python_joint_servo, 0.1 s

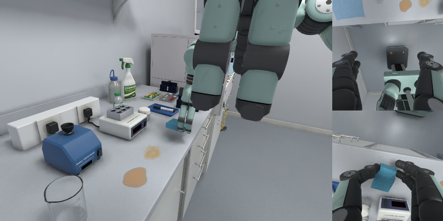R joints -3 44 -1 78 -42 68 -100, 701 -235 965, 5 0 -100, -10 99 -1, 38, tips 0 -31 177, 15 29 178, -15 31 178. L joints -19 16 1 80 -55 110 76, 536 189 1265, 0 0 -100, 0 -100 0, 152, tips 0 92 177, 15 -91 178, -15 -91 178. Torso joints 528. Camera 530 399 1290, 36 -85 -38, -91 -41 5
right.servo_j([-0.052, 0.774, -0.012, 1.357, -0.735, 1.193, -1.749])
right.gripper.move(0.038)
right.move_thumb(0.000, -0.031, 0.177)
right.move_index(0.015, 0.029, 0.178)
right.move_middle(-0.015, 0.031, 0.178)
left.servo_j([-0.336, 0.287, 0.019, 1.402, -0.954, 1.922, 1.322])
left.gripper.move(0.152)
left.move_thumb(0.000, 0.092, 0.177)
left.move_index(0.015, -0.091, 0.178)
left.move_middle(-0.015, -0.091, 0.178)
torso.move(0.528)

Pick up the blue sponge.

right.servo_j([-0.117, 0.803, 0.008, 1.320, -0.755, 1.237, -1.768])
right.gripper.move(0.036)
right.move_thumb(0.000, -0.030, 0.177)
right.move_middle(-0.015, 0.029, 0.178)
